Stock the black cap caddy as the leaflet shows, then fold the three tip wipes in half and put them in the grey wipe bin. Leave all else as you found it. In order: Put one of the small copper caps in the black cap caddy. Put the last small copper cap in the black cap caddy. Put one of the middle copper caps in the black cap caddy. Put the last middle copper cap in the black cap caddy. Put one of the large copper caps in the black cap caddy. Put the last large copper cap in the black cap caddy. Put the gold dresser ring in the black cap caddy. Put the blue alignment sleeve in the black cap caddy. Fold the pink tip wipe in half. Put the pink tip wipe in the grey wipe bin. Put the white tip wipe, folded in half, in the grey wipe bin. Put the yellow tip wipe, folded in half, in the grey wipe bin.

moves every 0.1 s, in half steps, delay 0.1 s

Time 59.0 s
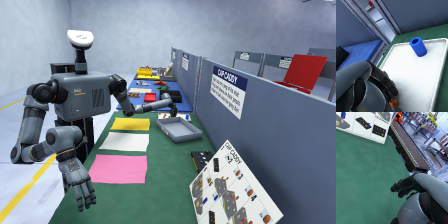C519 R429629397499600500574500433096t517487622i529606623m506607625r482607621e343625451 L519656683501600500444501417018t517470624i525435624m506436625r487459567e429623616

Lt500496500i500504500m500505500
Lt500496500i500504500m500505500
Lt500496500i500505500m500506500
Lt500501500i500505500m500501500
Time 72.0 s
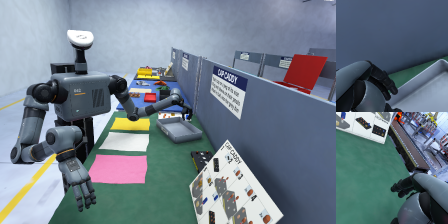C519 R429629397500600500574500433096t517487622i529606623m506607625r482607621e343625451 L541631612500600500414500450026t517474624i525432625m506432625r487460566e441626605

L471500581500480500500e476496521
L465502581503480500500
L462502578501478499500
L461504576500478500500
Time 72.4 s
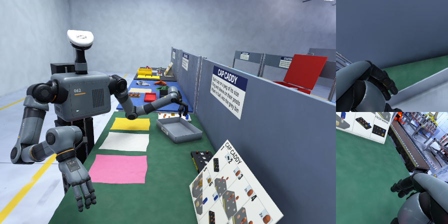C519 R429629397500600500574500433096t517487622i529606623m506607625r482607621e343625451 L534631630500600500423500436026t517474624i525432625m506432625r487460566e436625609

L459504575501480501500
L459504575500480500500
L458506576500480500500
L459508578501480501500
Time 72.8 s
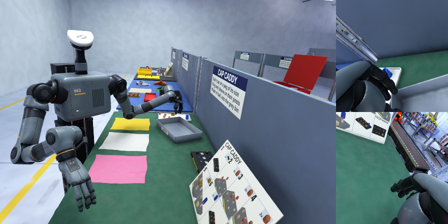C519 R429629397499600500574500433096t517487622i529606623m506607625r482607621e343625451 L525632647501600500434500425026t517474624i525432625m506432625r487460566e431625611

L461508576501480501500e480492517
L463510579501480499500e483490517
L469512579501480499500e490492516
L471520578500484500500
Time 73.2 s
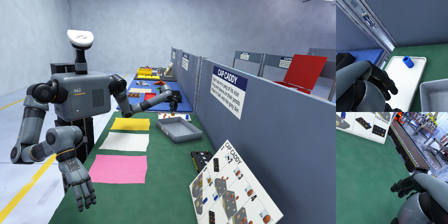C519 R429629397500600500574500433096t517487622i529606623m506607625r482607621e343625451 L516634664501600500446500416026t517474624i525432625m506432625r487460566e426624614

L475528574500490500500
L482538558501492501500
L487544538503494500500
L494538517
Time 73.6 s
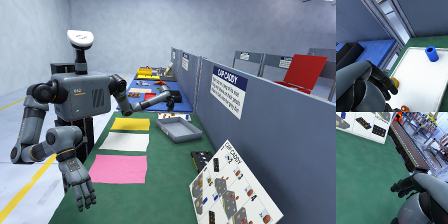C519 R429629397500600500574500433096t517487622i529606623m506607625r482607621e343625450 L511640680500600499455499411026t517474624i525432625m506432625r487460566e425622617

L499526504
L501512499
hold
hold
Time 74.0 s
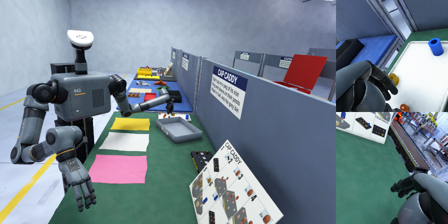C519 R429629397499600500574500433096t517487622i529606623m506607625r482607621e343625450 L510647682500600500456500410026t517474624i525432625m506432625r487460566e424623616

hold
L500502500
L500506500
L500514500
L501520499499498501500
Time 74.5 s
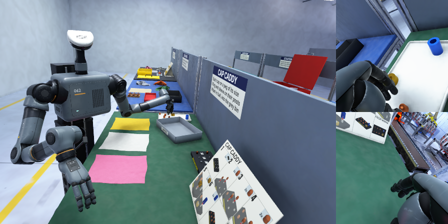C519 R429629397499600500574500433096t517487622i529606623m506607625r482607621e343625450 L510648682500600500456501410026t517474624i525432625m506432625r487460566e424623616

L501524499
L500526500
L497526500
L499522499
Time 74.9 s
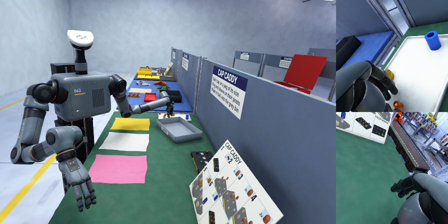C519 R429629397499600500574500433096t517487622i529606623m506607625r482607621e343625450 L510653682500600500456500410026t517474624i525432625m506432625r487460566e424624614

L500516500
L500510500
hold
hold
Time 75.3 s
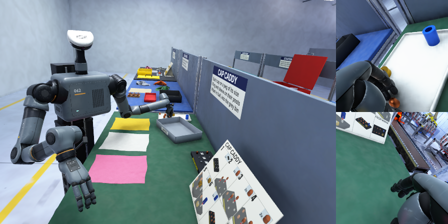C519 R429629397499600500574500433096t517487622i529606623m506607625r482607621e343625450 L510656682500600500457500410026t517474624i525432625m506432625r487460566e424625613

hold
Lt500494500i500505500m500506500
hold
Lt500494500i500505500m500506500
Lt500495500i499505500m500506500
Lt500495500i500505500m500506500
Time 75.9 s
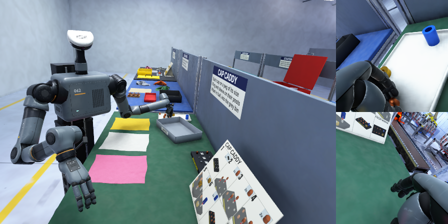C519 R429629397499600500574500433096t517487622i529606623m506607625r482607621e343625450 L510656682500600500456500410015t517469624i525437625m506438625r487460566e424625613

Lt500495500i499506500m500507499
Lt500500499m500501499
Lt500494498i500502499m500503498
Lt501489496i500503498m500505497r500500498
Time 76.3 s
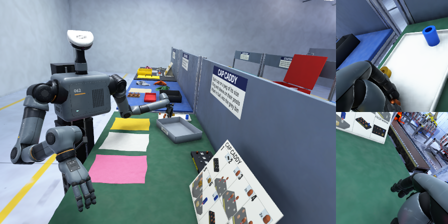C519 R429629397499600500574500433096t517487622i529606623m506607625r482607621e343625450 L510656682500600500456500410009t517467625i525441625m506442626r487460566e424625613

Lt501489497r500500497
Lt501491498
Lr500500497
Lr500500497
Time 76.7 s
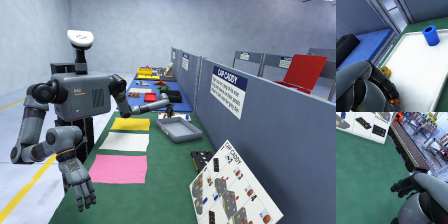C519 R429629397499600500574500433096t517487622i529606623m506607625r482607621e343625450 L510656682500600500456500410008t517465624i525441625m506442625r487460564e424625613

hold
Lr500500497
hold
hold
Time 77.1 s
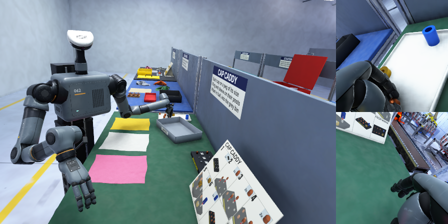C519 R429629397499600500574500433096t517487622i529606623m506607625r482607621e343625450 L510656682500600500456500410008t517465624i525441624m506442625r487460560e424625613

L500490500m500504498r500499498
L500478500
L501460499500502500500
L504444493500504500500r500499499
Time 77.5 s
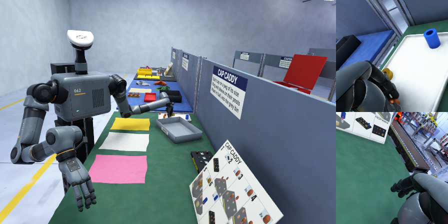C519 R429629397499600500574500433096t517487622i529606623m506607625r482607621e343625450 L510653682500600500456500410008t517465624i525441625m506442625r487459558e424625614

L511434475500506500500
L517436458500508500500e506494508
L527448442500512500500
L532462433500518500500t501490497i500505499m500506498r500499500
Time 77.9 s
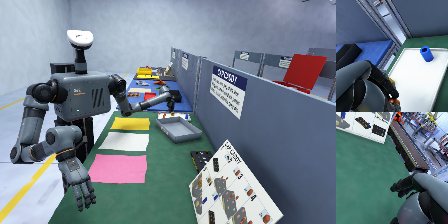C519 R429629397499600500574500433096t517487622i529606623m506607625r482607621e343625450 L513639675500600500451501413008t517465624i525441625m506441625r487458557e425623616

L537474426500522500500t501492497i500504499m500505498
L539482426499522501500
L539486426497522500500
L539488426499522499500
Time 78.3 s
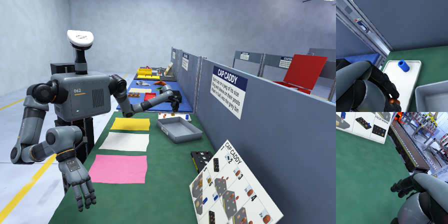C519 R429629397499600500574500433096t517487622i529606623m506607625r482607621e343625450 L522634659500600500438500422008t517465623i525441625m506442625r486457557e428624614

L541490425500520500500
L541490425500520500500e523498494
L541492425500520500500e523498494
L538496425499520501500e524500490
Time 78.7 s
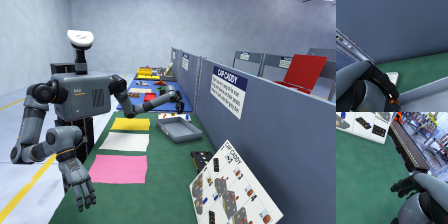C519 R429629397499600500574500433096t517487622i529606623m506607625r482607621e343625450 L531631642500600501426501432008t517465623i525441625m506442625r486457557e433624612

L537496424497520500500e524500487
L537496424499520499500
L534498424500520500500
L531500421500520500500
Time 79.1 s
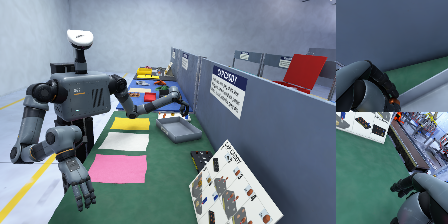C519 R429629397499600500574500433096t517487622i529606623m506607625r482607621e343625451 L539631625500600500417500445008t517465623i525441625m506442625r486457557e438624610

L529500419500520500500
L529500419499520499500
L531500421499520499500
L531502421500520500500
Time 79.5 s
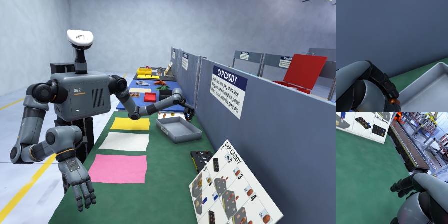C519 R429629397499600500574500433096t517487622i529606623m506607625r482607621e343625451 L546631607500600500409500458008t517465623i525441625m506442625r486457557e444625606

L528502421500518500500
L527502419497518500500
L525500418497520500500e528494483
L525502418500520500500
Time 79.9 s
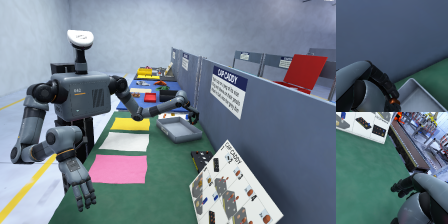C519 R429629397499600500574500433096t517487622i529606623m506607625r482607621e343625451 L553631589500600499404500472008t517465623i525441625m506442625r486457557e450624601

L527502419500518500500
L525502418500518500500
L522502418499520499500
L522502418499520499500
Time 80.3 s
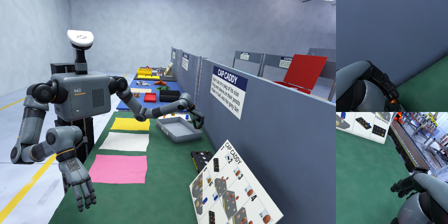C519 R429629397499600500574500433096t517487622i529606623m506607625r482607621e343625451 L558632571500600500401500486008t517465623i525441625m506442625r486457557e457623596

L522502418500520500500
L521502419500518500500
L520504418499518499500
L518504417499520499500
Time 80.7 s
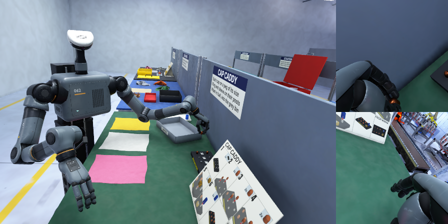C519 R429629397499600499574500433096t517487622i529606623m506607625r482607621e343625451 L563632553500600500400500501008t517465623i525441625m506442625r486457557e463621589

L517504418499520499500
L517504418500518500500t500491498i500505498
L515506417503516497500t501490498i500506498m500506498
L511510415506512494500t501489497
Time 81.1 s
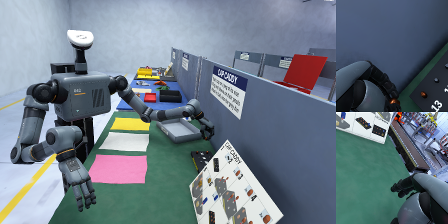C519 R429629397499600499574500433096t517487622i529606623m506607625r482607621e343625451 L568633534500600501401500515008t517465623i525441624m506442625r486457557e469618580

L508516415508508494500
L510520419510508493500t501491497i500505498r500500499
L505530435508508491500t501490497
L500540455506506494500m500506497
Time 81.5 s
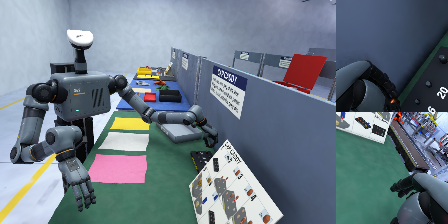C519 R429629397499600500574500433096t517487622i529606623m506607625r482607621e343625451 L570637516505600508403503523007t517465624i525441624m506442625r486457556e473615570

L500534477503504497500
L500522494t501493498i500504499m500504498
L497512500
Lr500500501
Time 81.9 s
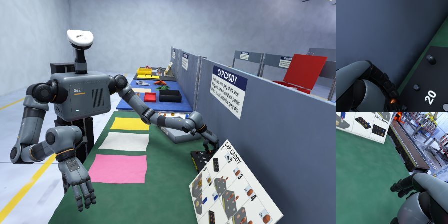C519 R429629397499600500574500433096t517487622i529606623m506607625r482607621e343625451 L570644512507599510403504525008t517465624i525441624m506442625r486457556e473615566

L500500500
hold
L500502500499500499500
L499508501497500497500
L499514501496500496500
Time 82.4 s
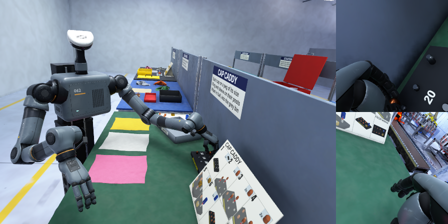C519 R429629397499600500574500433096t517487622i529606623m506607625r482607621e343625451 L570645512508599509403505525008t517465624i525441624m506442625r486457557e472615567

L499514501493500496500
L499516501494500497500
L499512501497500497500
L500506500
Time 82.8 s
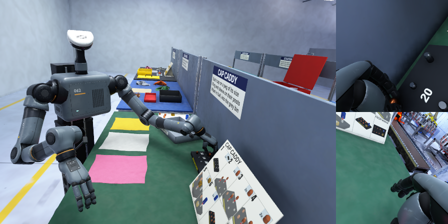C519 R429629397499600500574500433096t517487622i529606623m506607625r482607621e343625451 L570648512510599505403509525008t517465624i525441624m506442625r486457557e470618568

L500508500
L500512500
L500512500
L500512500
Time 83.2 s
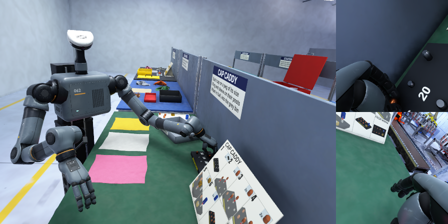C519 R429629397500600500574500433096t517487622i529606623m506607625r482607621e343625451 L570650512511599505404509525008t517465624i525441624m506442625r486457557e470618568

L500510500
hold
Lt501491498m500505498
Lt501490497i500505499m500506498
Lt501489497
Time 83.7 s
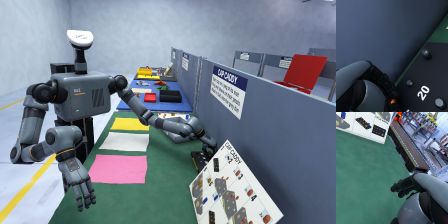C519 R429629397500600500574500433096t517487622i529606623m506607625r482607621e343625451 L570650512511599505404510525008t517465624i525441624m506442625r486457557e469618568

L501510501i500505498r500500499
Lt501492498i500504499m500504498
L501506501t500497499i500501499m500501499r500501500
L501502501t500501500i500499500m500499500r500500501
Lt500502500i500499500m500499500
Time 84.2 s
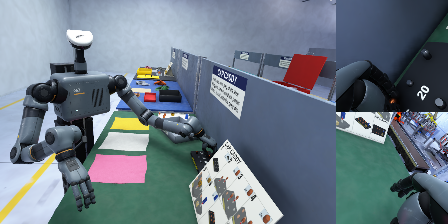C519 R429629397500600500574500433096t517487622i529606623m506607625r482607621e343625451 L570650512511599505404509525008t517465624i525441625m506441625r486457556e469618568

Lt500502500i500498500m500498500
Lt500502500i500497500m500497500
Lt500505500i501494500m500494500r500501501
L500502500t500506500i500496500m500495499r500501504
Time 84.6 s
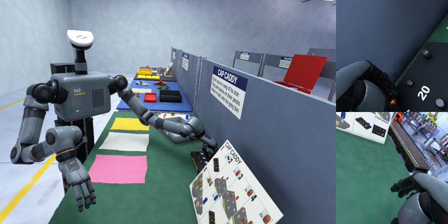C519 R429629397500600500574500433096t517487622i529606623m506607625r482607621e343625451 L570650512511599505404509525013t517467623i525438624m506438625r486457557e469618568

Lt500506500i500498500m500498499r500501505
Lt500505500r500501505
Lr500501505
L500500500t500500501i500501500m500501500r500501505
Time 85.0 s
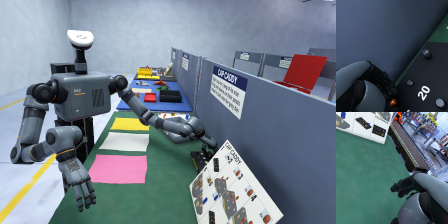C519 R429629397500600500574500433096t517487622i529606623m506607625r482607621e343625450 L570650512511599505404509525020t517472623i525435624m506435625r487459563e469618568

L500492500t501497500r500501502
L499480501t501493499i500503499m500503499r500500499
L500460506497498503500t501490497i500505498m500505498r500500497
L500446517496496507500i500504499r500500497
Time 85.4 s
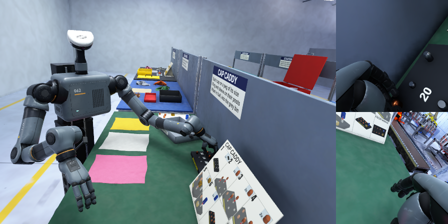C519 R429629397499600500574500433096t517487622i529606623m506607625r482607621e343625450 L570648512510599505403509524014t517467623i525437624m506437624r487460565e470618568

L496444541494494511500t499504501i500498501m500499501r500500502e513488521
L492452565494490514500t500503501i500498501m500499501r500500502
L487468581496484510500t499507502i500497501m500497501r500500503
L485482586497480506500
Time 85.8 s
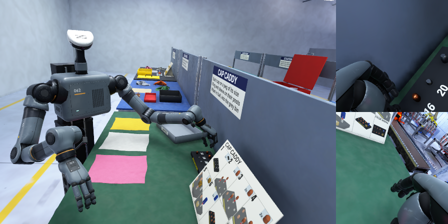C519 R429629397499600500574500433096t517487622i529606623m506607625r482607621e343625451 L568636522502600501402502518012t517466622i525438624m506439624r487460566e471616573

L482488586499478504500
L482488586500476503500
L480492585501474501500
L479494586501476501500
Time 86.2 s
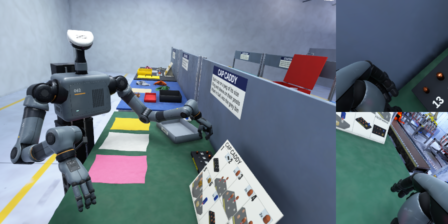C519 R429629397499600500574500433096t517487622i529606623m506607625r482607621e343625451 L564634542500600499400500501017t517470623i525436624m506437624r487460567e467619581

L479494586501476501500
L478492585501476501500
L476494584500478500500
L476496584501478499500
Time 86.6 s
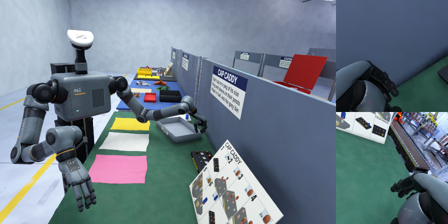C519 R429629397499600500574500433096t517487622i529606623m506607625r482607621e343625451 L559632561500600499402500482017t517470623i525436624m506437624r487460567e461622589

L475496585503476500500
L475496585501476501500
L473496584500478500500e473504533
L472496582500478500500
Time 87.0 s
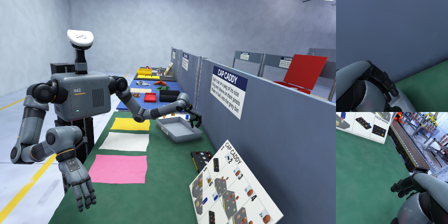C519 R429629397499600500574500433096t517487622i529606623m506607625r482607621e343625451 L553632579500600500406500465017t517470623i525436624m506437624r487460567e454624595

L471498584501478501500
L471498584501478501500
L471498581500476500500
L468498581500476500500
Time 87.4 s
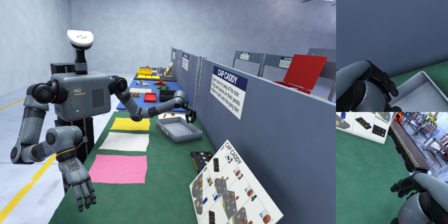C519 R429629397500600500574500433096t517487622i529606623m506607625r482607621e343625450 L547631598500600500414500449017t517470623i525436624m506437624r487460567e448625601

L468500581501478501500
L465500581501478501500
L462500581500478500500e472498523
L461500579500478500500
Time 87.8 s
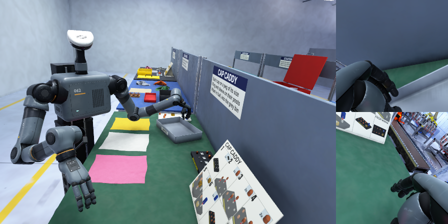C519 R429629397499600500574500433096t517487622i529606623m506607625r482607621e343625450 L539631616500600499424499435017t517470623i525436624m506437624r487460567e442626604

L458500576501478501500
L452500574501480501500
L451500572501480499500
L451500572501480499500
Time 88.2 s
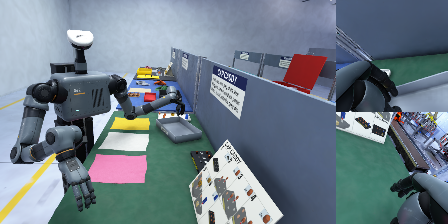C519 R429629397499600500574500433096t517487622i529606623m506607625r482607621e343625451 L529631633500600499435499424017t517470623i525436624m506437624r487460567e435626608

L449502571501480501500e468498516
L448502569501480501500e468496516
L446502571500480500500
L446504571500480500500
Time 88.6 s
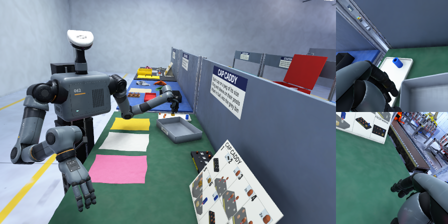C519 R429629397499600500574500433096t517487622i529606623m506607625r482607621e343625450 L517632649500600500448500415017t517470623i525436624m506437624r487460567e427626611

L448504569500480500500
L449504571501480501500
L451504572501480501500
L449506574500480500500e479490516
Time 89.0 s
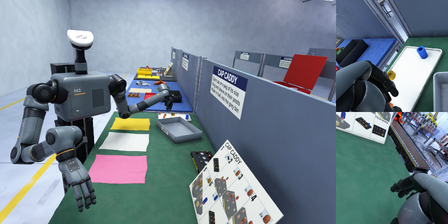C519 R429629397499600500574500433096t517487622i529606623m506607625r482607621e343625451 L506633665500600500462500408017t517470623i525436624m506437624r487460567e422626612

L452506574500480500500
L455506576501478501500
L462508578501480499500
L466512579501482499500
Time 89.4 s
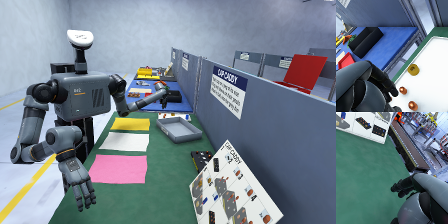C519 R429629397500600500574500433096t517487622i529606623m506607625r482607621e343625451 L495634681500600499477499403017t517470623i525436624m506437624r487460567e419624616

L471522578501486501500
L475532574501490501500
L482542555501492499500
L490548535501494499500
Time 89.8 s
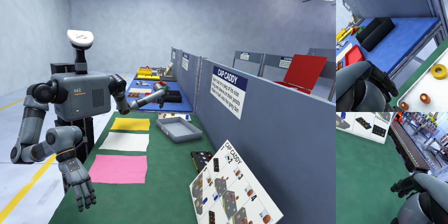C519 R429629397500600500574500433096t517487622i529606623m506607625r482607621e343625451 L489640698500600499487499401017t517470623i525436624m506437624r487460567e419621620

L496540516
L500526503
L499512499
L499504499
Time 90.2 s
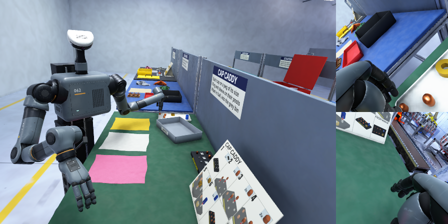C519 R429629397499600500574500433096t517487622i529606623m506607625r482607621e343625451 L488648701500600500489500401017t517470623i525436624m506437624r487460567e419621619

hold
hold
hold
L501502499501504501500
L501504499503510500500e484498504
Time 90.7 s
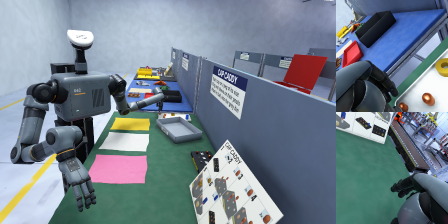C519 R429629397499600500574500433096t517487622i529606623m506607625r482607621e343625451 L488648701500600500488500401017t517470623i525436624m506437624r487460567e419621619

L500506500504514499500
L500510500504518499500
L501514499504520499500
L500518500504516499500
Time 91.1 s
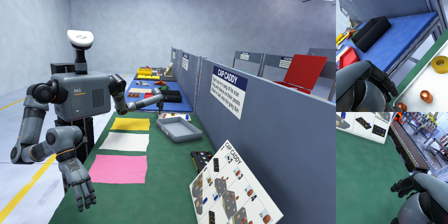C519 R429629397500600500574500433096t517487622i529606623m506607625r482607621e343625451 L488649701501600503478503402017t517470623i525436624m506437624r487460567e415621619

L500520500504512499500
L499520499
L499520499
L501514499
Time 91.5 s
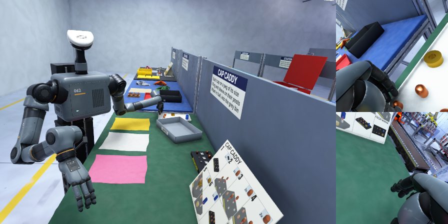C519 R429629397499600500574500433096t517487622i529606623m506607625r482607621e343625450 L488654701501600505469506405017t517470623i525436624m506437624r487460567e412622618

L500508500
L499504501
hold
Lt500500501m500499501
